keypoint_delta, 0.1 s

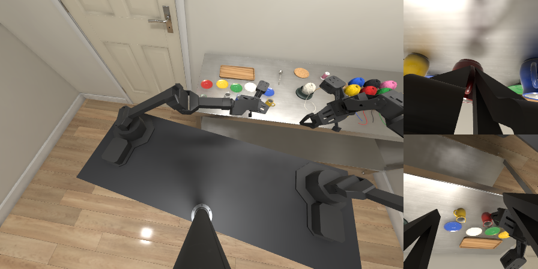R 426 457 287, -15 94 32, -91 -1 -42, 66. L 288 617 484, 32 74 59, -87 -2 50, 4. Camera 665, 0 90 43, 100 0 0

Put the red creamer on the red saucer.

R500500500500500500500500500 L486463505510500496502500499
